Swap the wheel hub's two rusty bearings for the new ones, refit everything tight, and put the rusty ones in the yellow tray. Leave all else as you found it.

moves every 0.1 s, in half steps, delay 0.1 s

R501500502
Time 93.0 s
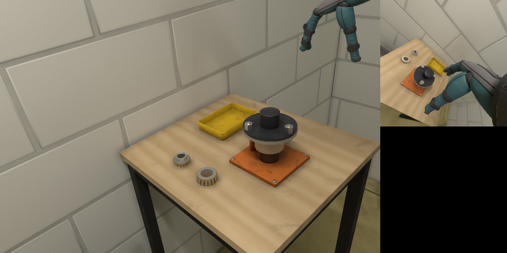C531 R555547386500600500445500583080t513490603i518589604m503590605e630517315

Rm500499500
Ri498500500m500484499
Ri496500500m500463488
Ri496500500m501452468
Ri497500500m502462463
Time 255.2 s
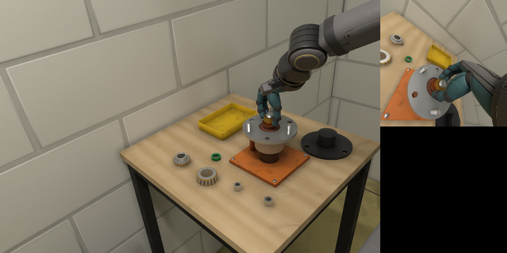C531 R536592410500600499492501600027t513520605i520559606m506559606e602517345

R501498502t500501500i500498500m500498500
R501500502500492500500t500501499i500498499m500498499
R501500502500448500500t500508499i500494500m500494499
R501500502498410501500t501514497i499491499m499492498
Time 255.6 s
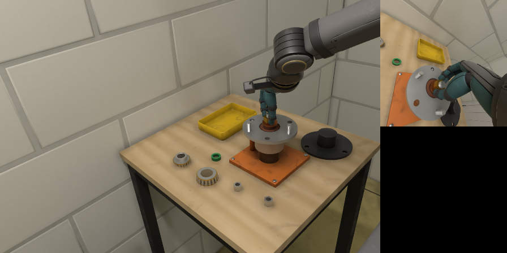C531 R535592410501600500491500600021t513522604i520556605m506556605e602517345

R503500501498392501500t501514496i499492498m499492497
R501498502501394502500t501514496i499492498m499491497
R499498503502404503500t500515495i499491497m500490496
R501498504501410502500t500516495
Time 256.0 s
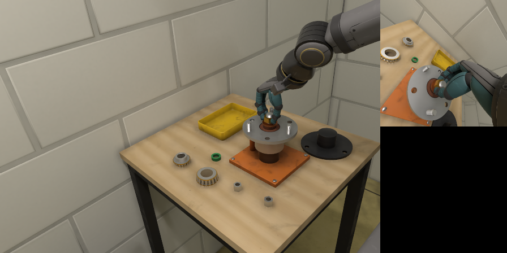C531 R536592410501600499441501581017t514525604i520554605m505555605e608517343

R502498503501410502500
R501498504500404500500
R499498503500390500500
R499498503501374502500
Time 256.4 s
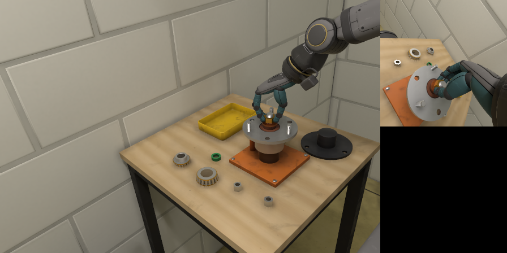C531 R536592410501600499409501541017t514525604i520553605m505555605e606517348

R498498504501360504500
R498498504501354504500
R498498504499354503500t498517494e395542580
R497498502498354501500
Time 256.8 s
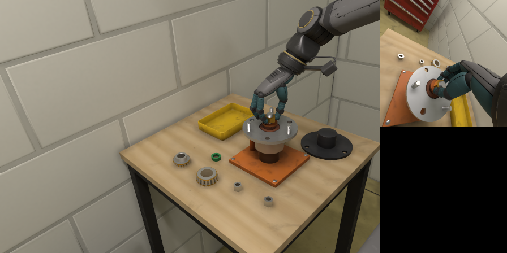C531 R536592410500600501411501455017t515524604i520553605m505554605e592521359

R498498501497354499500
R498498501499354498500
R498498501499354498500
R498498501499356498500
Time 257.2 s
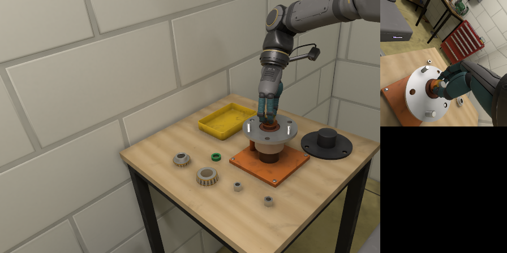C531 R536592411500600501473501404017t515524604i521553605m505554605e578530370

R498498501497390499500
R497498499t496517494m500492497
hold
hold
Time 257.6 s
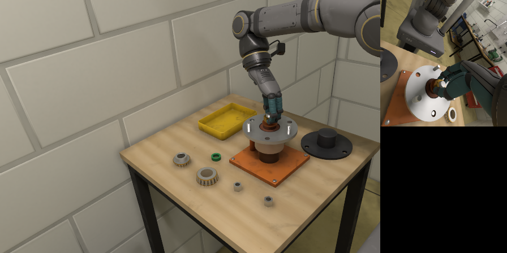C531 R536592411500600500520500402017t515525604i521553605m506555605e573535374

hold
R500500500500500500500
hold
hold
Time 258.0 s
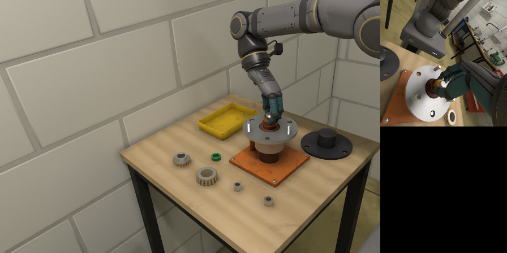C531 R536592411499600500520500402017t514525604i521553605m506555605e573535374

hold
R500500500500500500500t496516495
hold
hold
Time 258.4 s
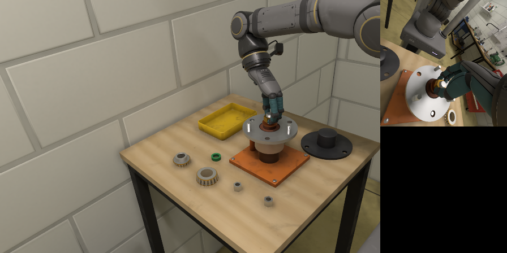C531 R536592411499600500520500402017t513525604i521553605m506555605e573535374

hold
hold
R497498499t499509497i499496499m500495498
R494498499501506497500t500501500i500499500m500499500
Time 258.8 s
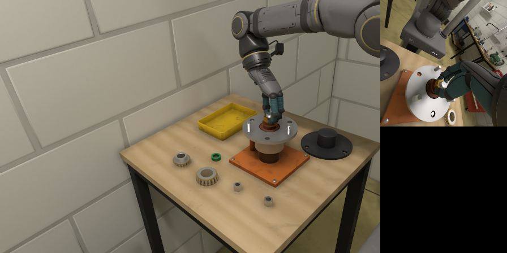C531 R536592411499600500520500402017t512524604i521553605m506555605e573535374

R494498499501544497500t500499500i500501500m500501500
R496498498501590497500t500498500i500502500m500501500
R499498498499626498500t499498500i499502500m500502500
R500498500499642498500t499498500i499502500m500503500
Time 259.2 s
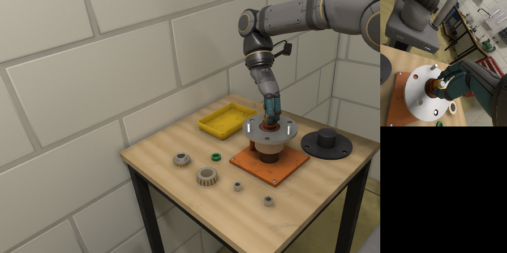C531 R535592411500600501482501402023t512521604i521556606m506557605e578531371

R501498502499646498500t500494500i499506500m500506500
R503498501500646500500t500494500
R503498501500644500500
R502500499500644500500t501499500
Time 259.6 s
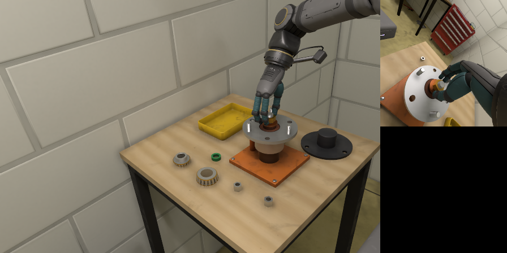C531 R536592411501600500415501448034t512516604i520562606m506562605e590522361

R501500502500644500500
R501500502500642500500
R501500502501632502500
R501498502501620502500
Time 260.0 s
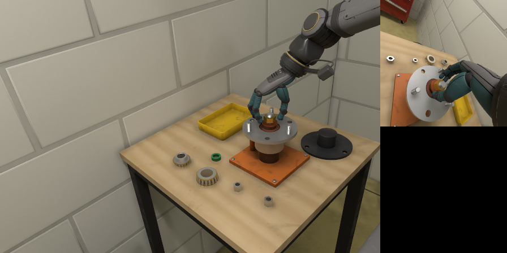C531 R536593410502600499404502526034t513516604i520562606m506563606e605517348

R497496502502606503500
R497496502502594503500
R497498502501590502500
R499500503500594500500
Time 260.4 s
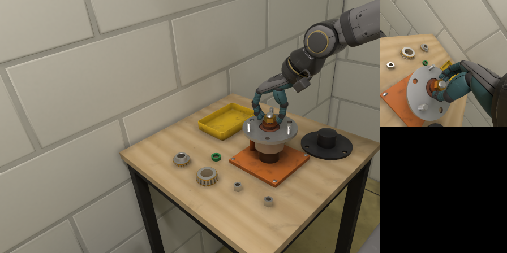C531 R536592410500600499433501574034t513516604i520562606m506563606e608517343

R499500503500606500500
R499498506502618499500t500501500i500498500m500498500
R499496506503598501500t500507500i500492500m500493500
Rt500512500i500488500m500488500
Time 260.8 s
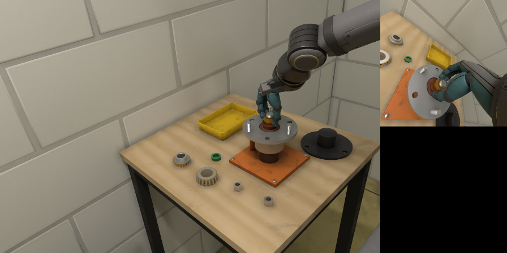C531 R536592410501600499488501599030t513518604i520560606m506561606e603517345

R499498503503524501500t500505499i500497499m499498499
Rt501510497i499496498m499496498
R501500502500470500500t501516495i498493497m499494496
R501500502498426501500t501517495i499492498m500492497
